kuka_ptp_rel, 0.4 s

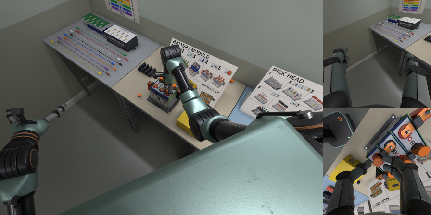R joints 28 2 80 2 -108 13, 558 -253 167, 0 0 -100, 97 -23 0, 25, tips 0 -22 145, 12 21 146, -12 21 147. L joints -13 17 136 0 -55 92, 530 283 348, 93 4 -37, -5 -97 -25, 126, tips 0 75 145, 12 -74 147, -12 -74 147. Torso joints 935. Base. Camera 116 -26 801, 47 -20 -86, -39 -92 0

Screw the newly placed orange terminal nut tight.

R: PTP_REL {A1 0.25, A2 -0.05, A3 -0.37, A4 -0.34, A5 0.01, A6 -48.81}
R: GRIP(24.8)
L: PTP_REL {A1 -0.01, A2 0.05, A3 0.00, A4 0.01, A5 0.01, A6 0.05}
